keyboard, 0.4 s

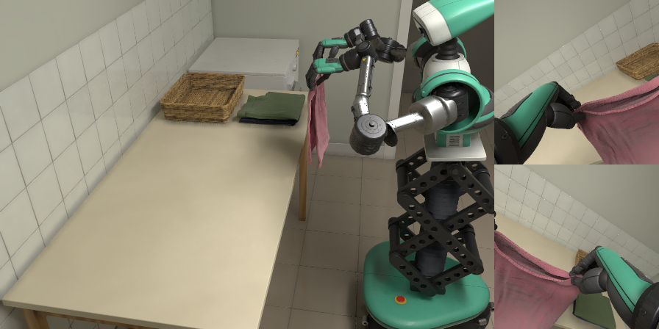R 249 686 1852, -43 90 -5, -88 -40 26, 0, tips 13 42 124, 22 52 126, 2 52 127, -13 47 121, -28 49 109. L 204 683 1662, -38 90 21, 90 41 -13, 0, tips 19 -38 125, 22 -55 127, 2 -49 126, -13 -47 122, -28 -49 109. Base. Camera 1046, -2 52 86, 100 4 0

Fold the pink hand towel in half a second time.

-
